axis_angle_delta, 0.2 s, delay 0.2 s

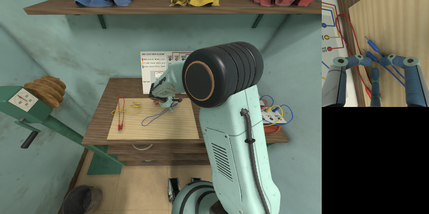R 518 140 930, 39 -34 -86, -63 58 -51, 19, tips 0 -17 133, 16 9 133, -15 9 133. Base. Camera 47 209 1521, 60 -1 -80, -1 -100 0

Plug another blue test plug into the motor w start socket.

position: 0.2 -0.2 -1.0; rotation: -0.11 -0.20 -0.97 0.3; gripper: 1.9; thumb: 0.0 0.0 0.0; index: 0.0 0.0 0.0; middle: 0.0 0.0 0.0
base: 0.0 0.0 0.0
